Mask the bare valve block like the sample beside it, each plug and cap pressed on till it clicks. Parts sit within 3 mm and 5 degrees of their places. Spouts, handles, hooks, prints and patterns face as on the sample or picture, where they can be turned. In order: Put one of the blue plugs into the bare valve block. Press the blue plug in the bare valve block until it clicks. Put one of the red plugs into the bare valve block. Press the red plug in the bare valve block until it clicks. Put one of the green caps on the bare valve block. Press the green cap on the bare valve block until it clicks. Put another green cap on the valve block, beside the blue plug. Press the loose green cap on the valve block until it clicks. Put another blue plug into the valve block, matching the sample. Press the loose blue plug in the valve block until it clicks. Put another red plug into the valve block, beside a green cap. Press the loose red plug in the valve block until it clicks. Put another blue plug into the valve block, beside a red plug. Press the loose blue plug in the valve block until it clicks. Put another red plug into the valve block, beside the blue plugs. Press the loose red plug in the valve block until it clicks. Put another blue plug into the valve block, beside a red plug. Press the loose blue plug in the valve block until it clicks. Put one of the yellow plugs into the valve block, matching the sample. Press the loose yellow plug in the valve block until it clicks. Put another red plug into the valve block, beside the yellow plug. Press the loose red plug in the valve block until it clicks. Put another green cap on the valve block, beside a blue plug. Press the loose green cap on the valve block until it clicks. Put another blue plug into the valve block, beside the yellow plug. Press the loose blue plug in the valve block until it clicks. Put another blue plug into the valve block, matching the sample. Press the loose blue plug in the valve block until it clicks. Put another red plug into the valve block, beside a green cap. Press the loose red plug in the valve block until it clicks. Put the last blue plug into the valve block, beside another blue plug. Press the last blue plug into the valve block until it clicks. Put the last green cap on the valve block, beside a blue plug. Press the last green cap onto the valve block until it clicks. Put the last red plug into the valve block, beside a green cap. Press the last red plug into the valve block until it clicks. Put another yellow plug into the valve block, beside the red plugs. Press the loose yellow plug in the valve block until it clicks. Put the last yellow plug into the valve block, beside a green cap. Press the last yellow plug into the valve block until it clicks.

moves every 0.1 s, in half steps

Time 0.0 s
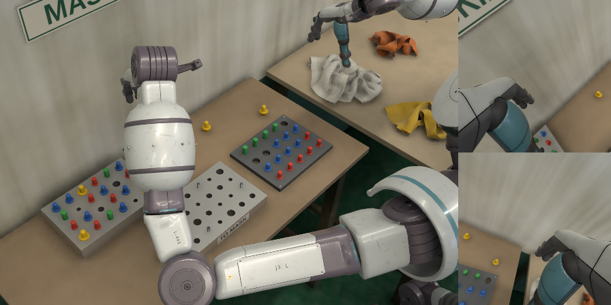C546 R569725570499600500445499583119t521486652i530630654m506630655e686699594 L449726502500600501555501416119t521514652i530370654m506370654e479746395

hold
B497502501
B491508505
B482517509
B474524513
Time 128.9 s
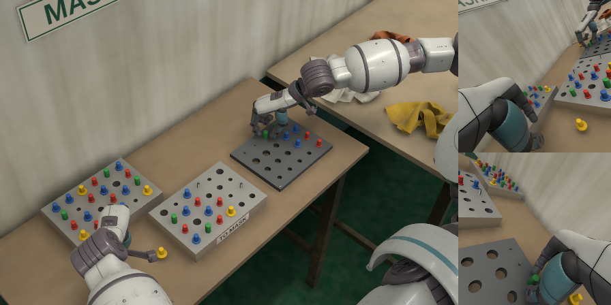C546 R527792554493600501402493518011t522536653i523580655m509554593e669727569 L438770437497597524514524404010t521464653i523420655m509446593e503718305

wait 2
Rt500502500i501494499
Rt500504500i501493499
Ri501493500
Rt500503500i501496500
Rt500503500i501496500
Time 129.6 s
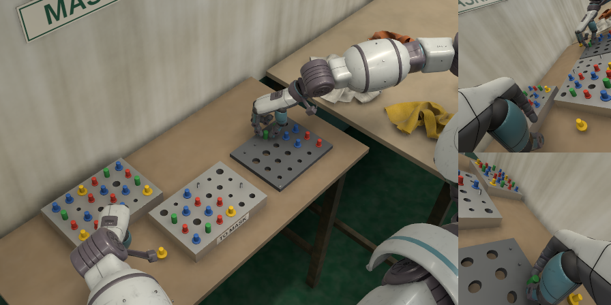C546 R527792554493600501402493518004t522539653i524573655m509554593e669727569 L438770437497597524514524404010t521464653i523420655m509446593e503718305

Rt500503500i500499500
Rt500501500i500498500
Rt500503499i500495498m500500497
Rm500499496
Rt500505499i501494498
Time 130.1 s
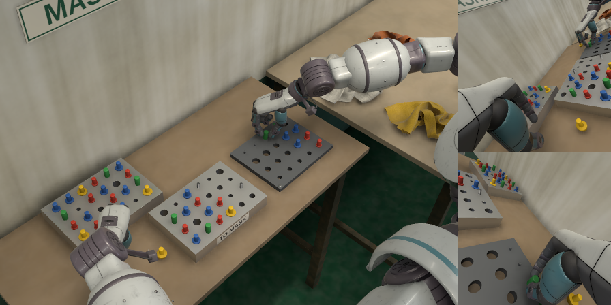C546 R527792554493600501402493518002t521540653i524571655m509554590e669727569 L438770437497597524514524404010t521464653i523420655m509446593e503718305

R500498500t501505499m500500496
R500492500m500500496
R500484500m500500496
R500478500m500500497
R500468500
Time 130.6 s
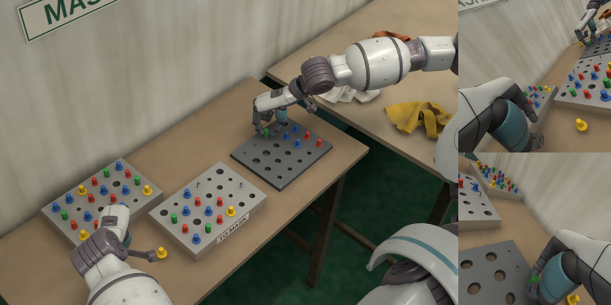C546 R527789554493600501402493518002t521540653i524571655m509554585e670726569 L438770437497597524514524404010t521464653i523420655m509446593e503718305

R500458500
R489448490e489472497
R471444468e467464494
R452454442e442464491
R434474424e422474488
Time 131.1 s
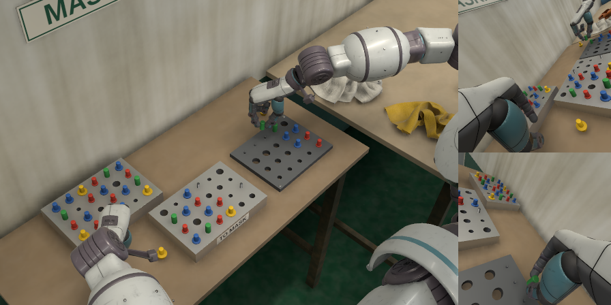C546 R522777548493600501402493518002t521540653i524571655m509554584e664719567 L438770437496597524514524404010t521464653i523420655m509446593e503718305

R426492414
R425500412
R425502412e403492476
R425498412e404490472
R425498410e404490467
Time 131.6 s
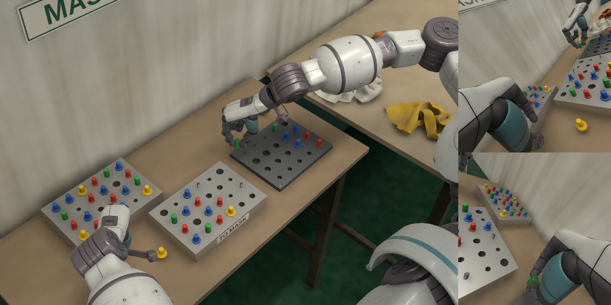C546 R503776526494600501402493518002t521540653i524571655m509554584e640716562 L438771437497597524514524404010t521464653i523420655m509446593e503718305

R425496412e405492463
R427500412e409494460
R427500414e410496456
R431500421e415496454
R440500431
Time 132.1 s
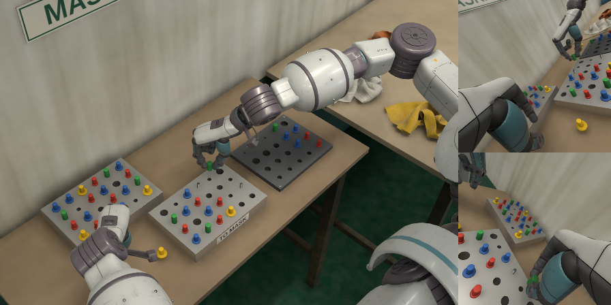C546 R484776503494600501402493518002t521540653i524571655m509554584e616715551 L438770437496597524514524404010t521464653i523420655m509446593e503718305

R458508451
R479518475
R496522493
Rt502505499i500496499m500501499
hold
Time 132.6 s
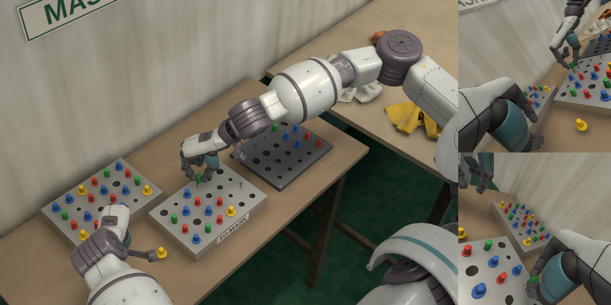C546 R478779497493600501402493518002t521540653i524571655m509554584e609717547 L438770437497597524514524404010t521464653i523420655m509446593e503718305

hold
hold
R498504501
R498508501
R498512501
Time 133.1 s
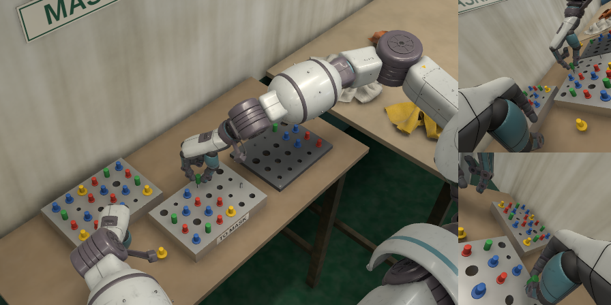C546 R478780497493600501402493518002t522541653i524571655m509555583e609718547 L438770437497597524514524404010t521464653i523420655m509446593e503718305

R500512500
R500512500
R500510500
R500508500
hold
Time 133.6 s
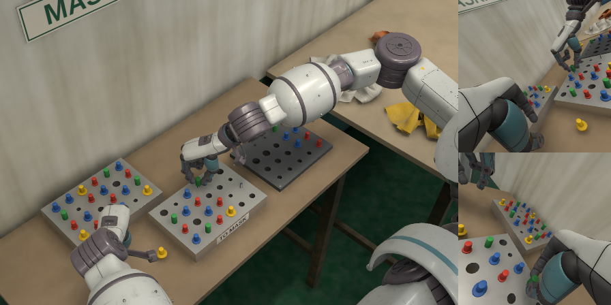C546 R478782497493600501402493518002t522541653i524571655m509555583e609719548 L438770437497597524514524404010t521464653i523420655m509446593e503718305

hold
hold
R500506500t500502499i500498499
R500510500t501500500i500499500e498500499
R500512500t500499500i500501500e498500499
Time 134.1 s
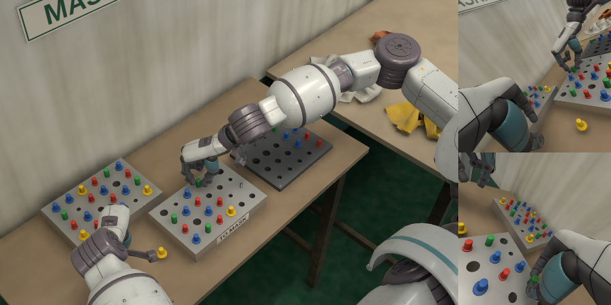C546 R478784497493600501402493518003t522540653i524572655m509555583e609720548 L438770437497597524514524404010t521464653i523420655m509446593e503718305

R500508500
R500506500t500499500i500501500
Rt500499500i500502500
Rt500495500i499506500m500500501
Ri499507500m500500503
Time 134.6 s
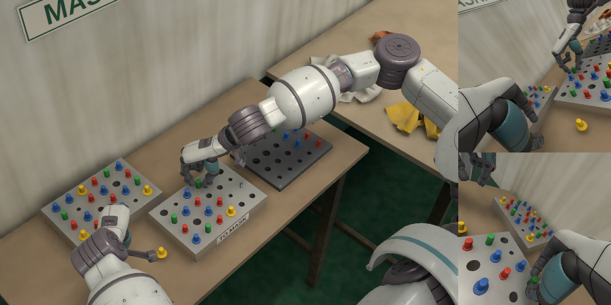C546 R478785497493600501402493518008t522537653i524576655m509555584e609720547 L438770437497597524514524404010t521464653i523420655m509446593e503718305

Rt500497500
Rt500501500m500500503
Rm500500503
R500496500t500501500
R498472501501500504500m499500503
R494450502502500508500m499500503
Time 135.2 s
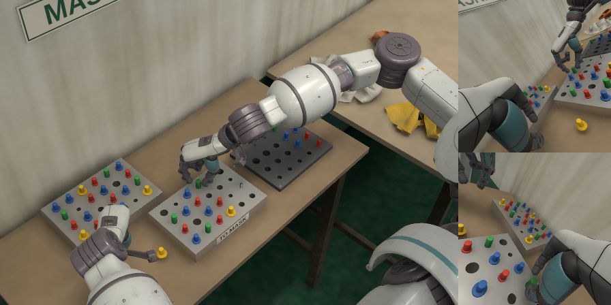C546 R477781497491600501402491518011t522536653i523580655m509555589e609719548 L438770437497597524514524404010t521464653i523420655m509446593e503718305

R483458505503500510500
R472482505502500508500m500500502e492496494
R478510504502500506500m500500502e490504494
R490524503
R500530500
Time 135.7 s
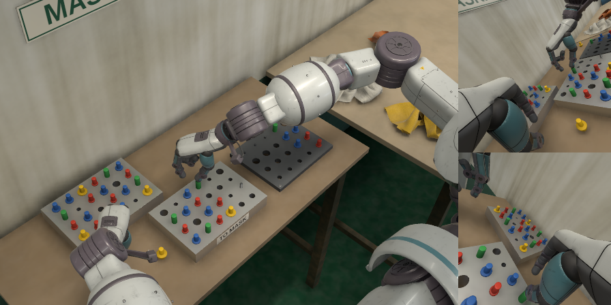C546 R474779498486599503403486518010t521537653i523580655m508555592e608718547 L438770436497597524514524404010t521464653i523420655m509446593e503718305

R502536501
R501538502
R497532503
R493510504t500494502
R489490505t500493503e499492498
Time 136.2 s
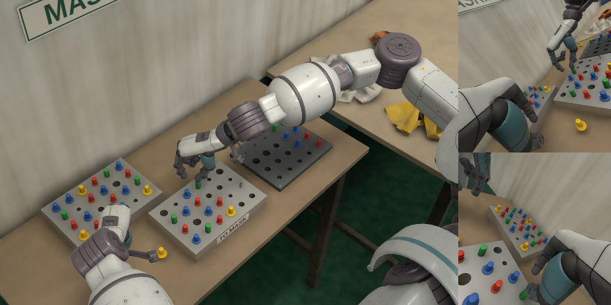C546 R474779497487599502402487518009t521538653i523580655m508555592e608719547 L438770436496597524514524404010t521464653i523420655m509446593e503718305

R491486504t500493503e499490498
Rt500497501e502490499
Rt500501500
Rt500503499
R502500501
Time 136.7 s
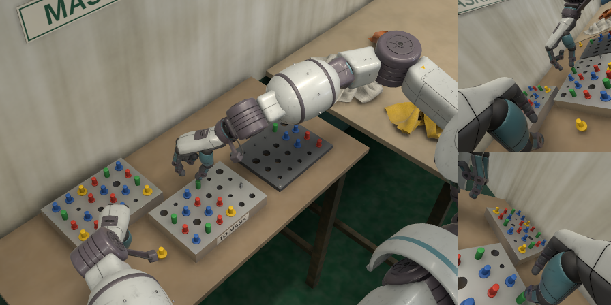C546 R473777498486599503403486518012t521535654i523580655m508555592e608717547 L438770437496597524514524404010t521464653i523420655m509446593e503718305

R515492510
R535482522499500498500
R563484541e561486536
R586494552e583492546
R597500561499500498500e598496551
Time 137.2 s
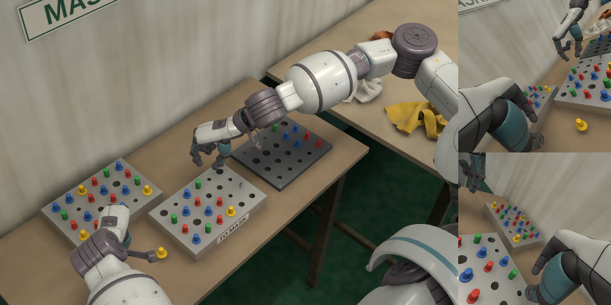C546 R487775506487599503403486518011t521536654i523580655m508555592e620716553 L438770437497597524514524404010t521464653i523420655m509446593e503718305

R597500561497500497500e601496546
R595498562499500496500
R596502559499500496500
R596502559498500494500e601502531
R597500561e606496526
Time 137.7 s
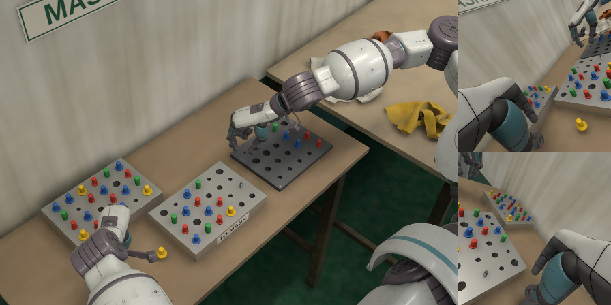C546 R512775522489599502402489518011t521536654i523580655m508555592e646716564 L438771437497597524514524404010t521464653i523420655m509446593e503718305

R597500561e609496521
R597496561499500496500e610500516
R596502559e606506511
R594506560498500494500e607504507
R593510560e604510501
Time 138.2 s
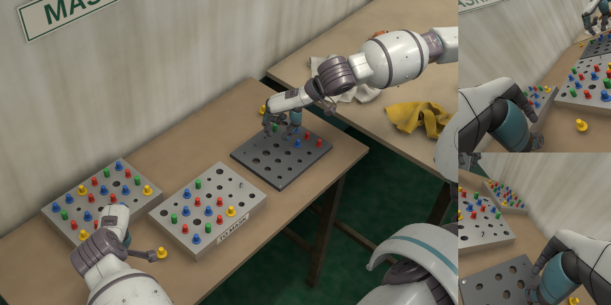C546 R537775537491600501402491518011t521536654i523580655m508555592e674717568 L438770437497597524514524404010t521464653i523420655m509446593e503718305

R589524555499500496500e599518499
R574540545499500496500e580526497
R555550535e559526497
R530560519e527528499
R512558507e511524501
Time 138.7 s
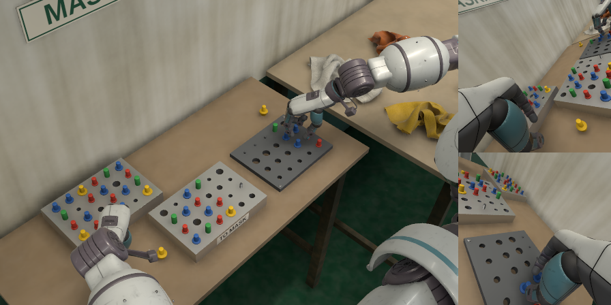C546 R552787546492600501402492518011t521536654i523580655m508555592e693723567 L438770437496597524514524404010t521464653i523420655m509446593e503718305

R500544500
R500530500
R500518500
R500506500
hold
hold
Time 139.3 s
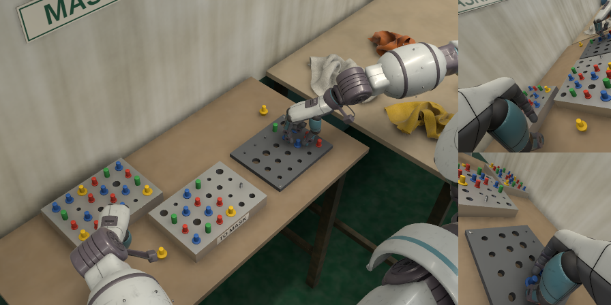C546 R552792547493600501402493518011t521536654i523580655m508555592e693726567 L438770437497597524514524404010t521464653i523420655m509446593e503718305

Rt500505500i500495500
Rt500506500i501494500
Rt500506500i501494500
Rt500506500i501494500
Rt500506500i501494500
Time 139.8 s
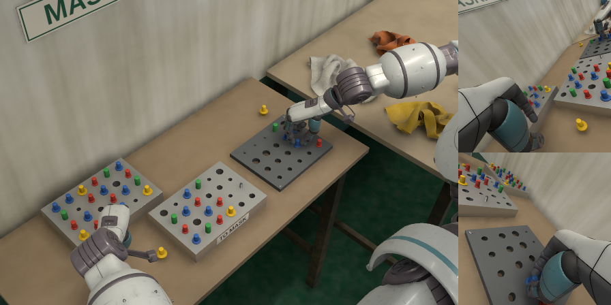C546 R552792547493600501402493518001t521543654i524573656m508555592e693726567 L438770437497597524514524404010t521464653i523420655m509446593e503718305

Rt500501500i500496500
Rt500504498i500496498
Rt501506498i501495498m500499496
Rt501509498i501493498
hold
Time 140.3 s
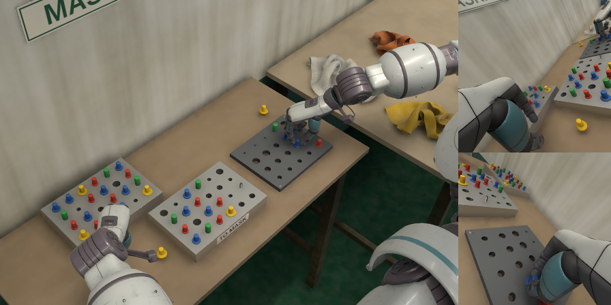C546 R552792547493600501402493518000t521544654i524572655m508554589e693726567 L438770437497597524514524404010t521464653i523420655m509446593e503718305

R500498500t500507498m501500496
R500494500
R500486500m500500496
R500476500
R500466500m500501498
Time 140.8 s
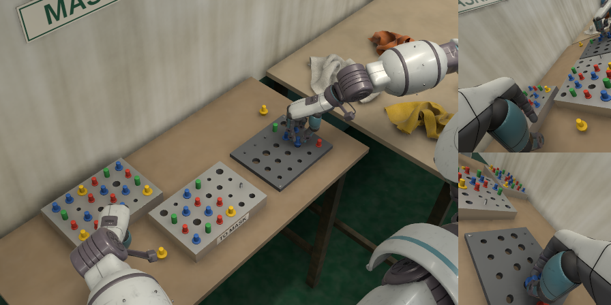C546 R552789547493600501402493518000t521544654i524572656m509554584e693725567 L438770437497597524514524404010t521464653i523420655m509446593e503718305

R500458500
R494446491e493470498
R481436476e475462498
R466442451499500498500e454458500
R452458430
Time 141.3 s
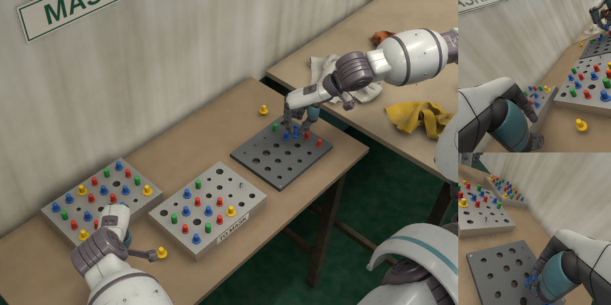C546 R547775540493600501402493518000t521544654i524572656m509555583e689718567 L438770437496597524514524404010t521464653i523420655m509446593e503718305

R443478416
R439494411e407484500
R437500411e404484496
R439500411e403486493
R439498411e399488487
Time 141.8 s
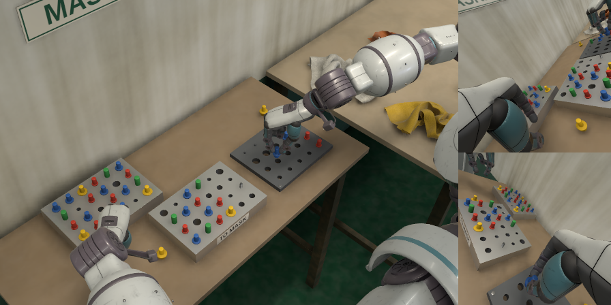C546 R531773517494600501402494518000t521544654i524572656m509555583e665713567 L438770437497597524514524404010t521464653i523420655m509446593e503718305

R439498411e398490483
R439500411501500502500e399492479
R439500411e403490476
R441502410e401492470
R442498414e404490465
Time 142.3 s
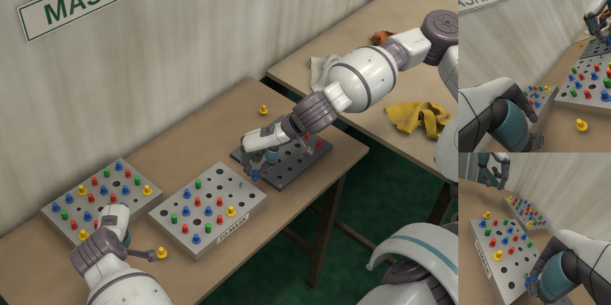C546 R516773494493600501402493518000t521544654i524572656m509555583e639710561 L438770437496597524514524404010t521464653i523420655m509446593e503718305

R451512424e415504469
R459522440e431510473
R474530463
R489530482
R499524496
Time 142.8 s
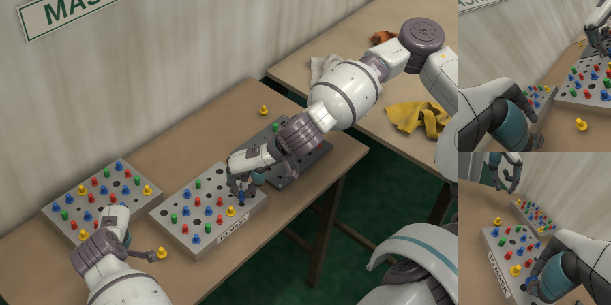C546 R508779483493600501402493518000t521544654i524572656m509555583e624712555 L438770437497597524514524404010t521464653i523420655m509446593e503718305

hold
R500502500
hold
hold
R500508500
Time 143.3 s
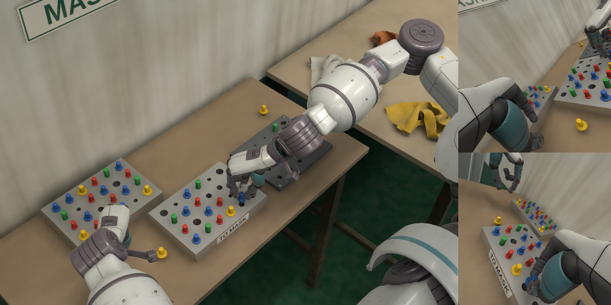C546 R508780483493600501402493518000t521544654i524572656m509555583e624713555 L438770437497597524514524404010t521464653i523420655m509446593e503718305

R499516498
R499518498
R500516500
R500514500
R500514500
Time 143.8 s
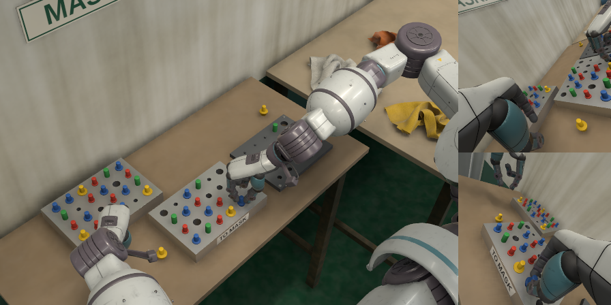C546 R508784482493600501402493518000t521544654i524572656m509555583e623716555 L438770437497597524514524404010t521464653i523420655m509446593e503718305

R500510500
Re500498500
hold
hold
Rt501505499i501494499
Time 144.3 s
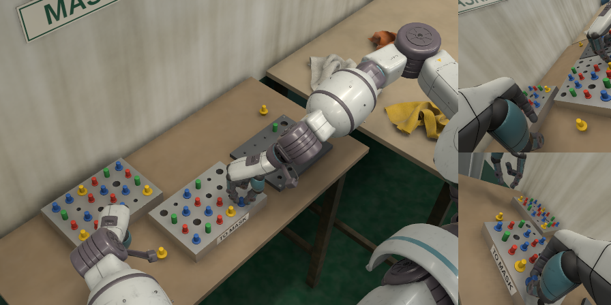C546 R508785483493600501402493518000t521544654i524572656m509555583e623716555 L438770437497597524514524404010t521464653i523420655m509446593e503718305

Rt500502500i500498500
Rt500499500i500501500
hold
Rt500499499i500501499
Rt500499500i500501500
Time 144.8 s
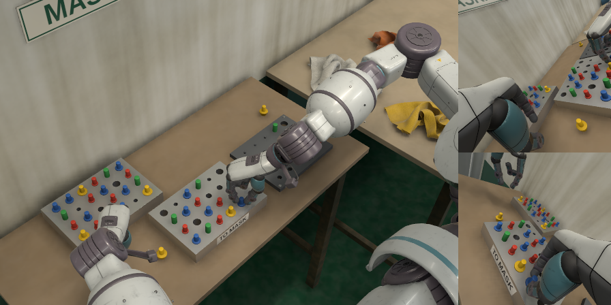C546 R508785483493600501402493518002t521542654i524574656m509555584e623716555 L438770437497597524514524404010t521464653i523420655m509446593e503718305

Rt500497500i499503500
Rt500494500i499507500m500500502
Ri499506499m500498505
hold
Rm500498505
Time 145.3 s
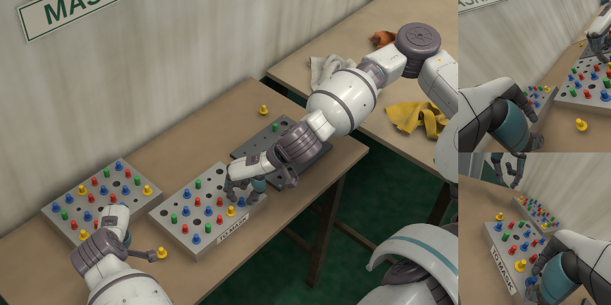C546 R508785483493600501402493518010t521536653i523580655m509553588e623716555 L438770437497597524514524404010t521464653i523420655m509446593e503718305

Rt501500500m500500503
R500496500m500500503
R498476501501500504500m499501502
R494458502502500508500i500499500m499501502
R482464503503500510500e501482498
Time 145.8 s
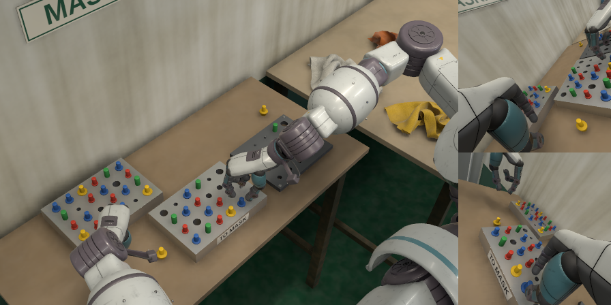C546 R507780483490599502402489518011t521536653i523580655m508554592e624715555 L438770437497597524514524404010t521464653i523420655m509446593e503718305

R472484503502500508500m500501501
R476508504502500506500
R490524501
R501532502
R502538501t500501500
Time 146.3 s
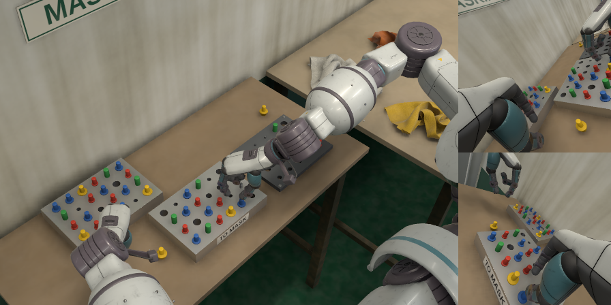C546 R504780483486599502403486518009t521538653i523580655m508554593e622716555 L438770436496597524514524404010t521464653i523420655m509446593e503718305

R501540502
R497534503t500497501
R491512504t501495502e498502499
R489492505t501494502e499490498
R491488504t501495502e502490499
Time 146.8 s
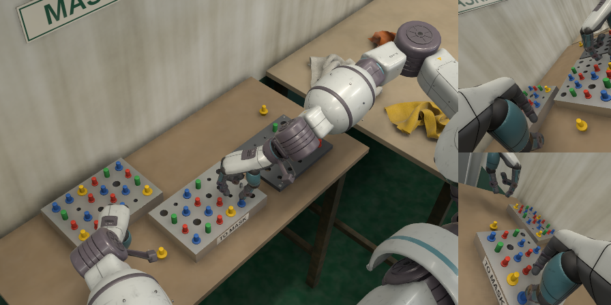C546 R503779483487599502402487518011t521536654i523580655m508554593e622715554 L438771437497597524514524404010t521464653i523420655m509446593e503718305

hold
Rt500501500
Rt500502499
R501498502
R508490516
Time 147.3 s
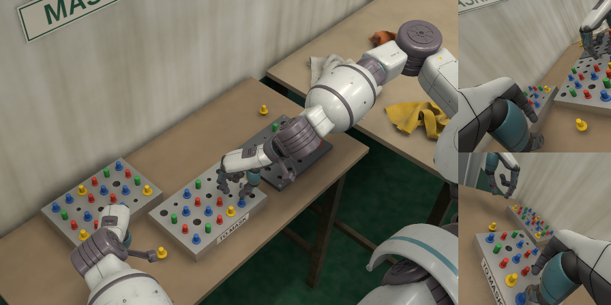C546 R503778484486599503403486518010t522536653i523580655m508554593e622714555 L438770437497597524514524404010t521464653i523420655m509446593e503718305

R520482536499500498500
R538486566e567490528
R550494588498500499500e588498535
R555500599497500497500e598502536 Le500500500
R556504601499500496500e597504532
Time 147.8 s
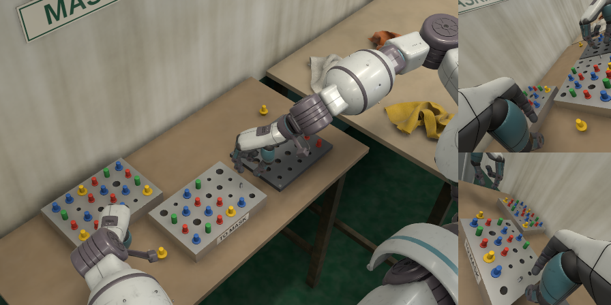C546 R514776503488599502402488518010t522536653i523580655m508554593e640713561 L438770437497597524514524404010t521464653i523420655m509446593e503718305

R553500600e598502526
R555500599499500496500e595504522
R555498597499500496500e591504517
R557502599499500496500e588508514
R553498600e587506510
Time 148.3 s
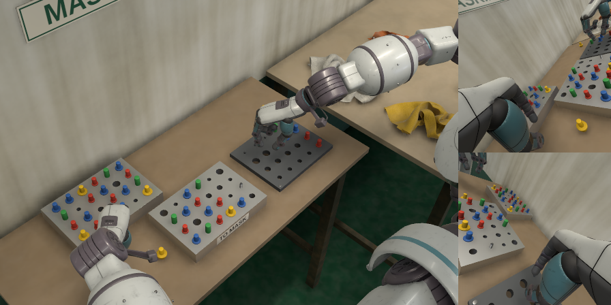C546 R529776529490599501402490518010t522536653i523580655m508554593e664715567 L438770437497597524514524404010t521464653i523420655m509446593e503718305

R555504599499500496500e583508507
R555508597e575510503
R551518592499500496500e566512501
R544534579 L500500500
R532548560
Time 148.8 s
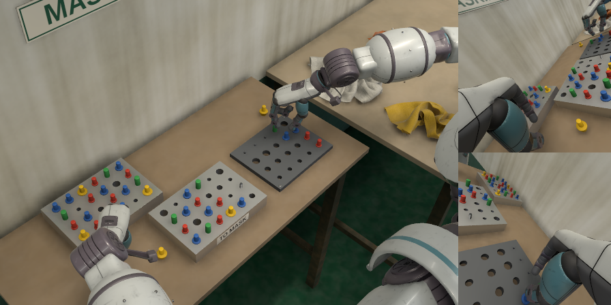C546 R542781551492600501402492518010t522536653i523580655m508554593e683718568 L438770437497597524514524404010t521464653i523420655m509446593e503718305

R519556534501500498500
R507556513
R501544502
R499532498e496508501
R500514500
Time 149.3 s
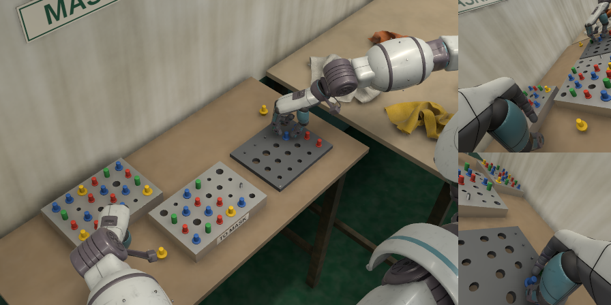C546 R543792555493600501402493518010t522536653i523580655m508554593e685724568 L438770437497597524514524404010t521464653i523420655m509446593e503718305

hold
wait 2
Rt500501500i500498500
Rt500505500i501495500
hold
Rt500505500i501495500
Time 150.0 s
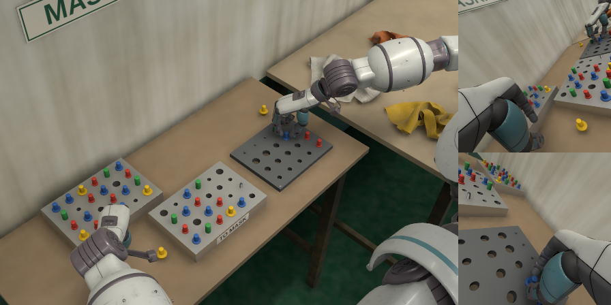C546 R543792555493600502402493518004t522540653i524575655m508554593e685724568 L438770437497597524514524404010t521464653i523420655m509446593e503718305

Rt499504500i500495500
Rt499504500i500495500
Rt500502500i500497500
Rt501503499i501497499m500500499
R500502500t501504498i501496498m500500496
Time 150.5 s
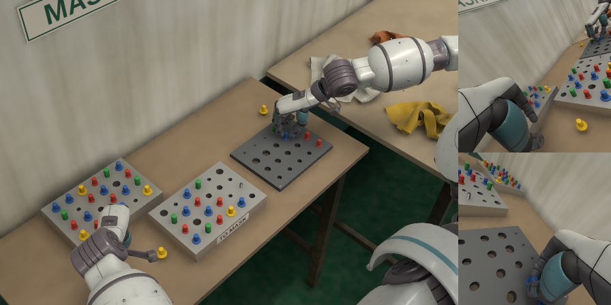C546 R543792555493600502402493518001t522542653i524572655m508554592e685724568 L438770437497597524514524404010t521464653i523420655m509446593e503718305

Rt501506498i501494498
R500500500m500500496
R500494500t500506499m500500496
R500490500m500500496
R500482500
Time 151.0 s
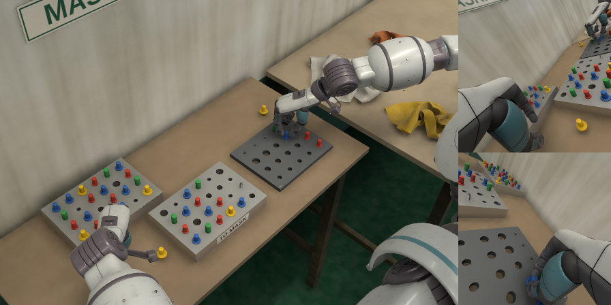C546 R543791555493600501402493518000t521543653i524572655m508555586e685724568 L438770437497597524514524404010t521464653i523420655m509446593e503718305

R500474500m500500497
R500460500
R498450499
R488440485e487468497
R473436470e468462498
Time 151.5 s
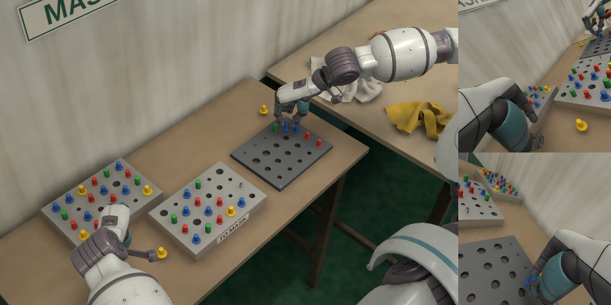C546 R542779553493600501402492518000t521543653i524572655m509555583e685719568 L438770437496597524514524404010t521464653i523420655m509446593e503718305

R453444446e443462496
R436462432e425472497
R429484419499500498500e412480496
R427492420e409482493
R429498419e408484489
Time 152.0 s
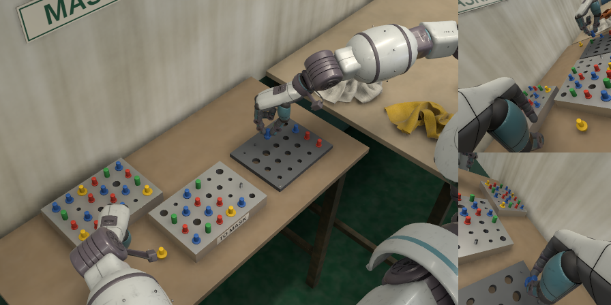C546 R525772534494600501402494518000t521543653i524572655m509555583e666712566 L438770437496597524514524404010t521464653i523420655m509446593e503718305

R429502419e407486485
R429502418e404494482
R429498418e405492478
R429500418e406492473
R429498419e409492470
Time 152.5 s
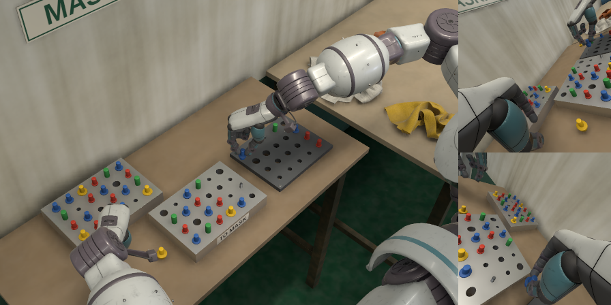C546 R507772513494600501402494518000t521543653i524572655m509555583e641709561 L438771437497597524514524404010t521464653i523420655m509446593e503718305

R431504421e406498465
R434506424e414500465
R448524437501500502500e430508471
R462534456
R480534478
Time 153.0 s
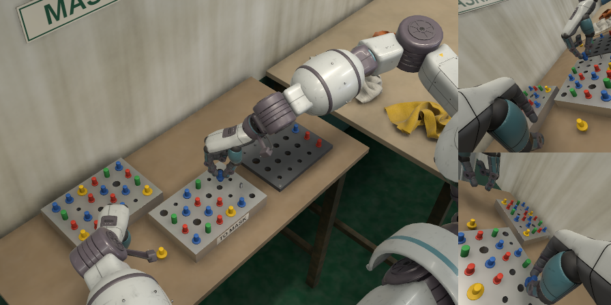C546 R493777497494600501402494518000t521543653i524572655m509555583e621710553 L438770436496597524514524404010t521464653i523420655m509446593e503718305

R496534493
R500516500
R501506502
hold
hold
R502506499
